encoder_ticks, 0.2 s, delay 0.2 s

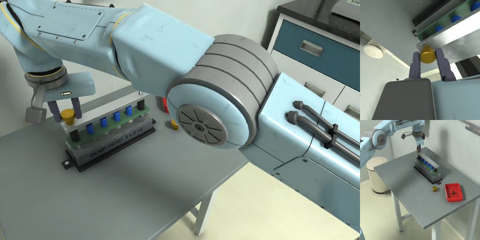R joints -24 67 -13 34 -16 96 8, 730 248 151, 0 0 -100, -35 -94 0, 28. Torso joints 530. Camera 297 335 527, 50 -52 -69, -65 -75 8
1778,2814,1897,2431,1861,3136,2140,28,530

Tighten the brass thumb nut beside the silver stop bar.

1768,2830,1805,2409,1941,3154,2664,19,530
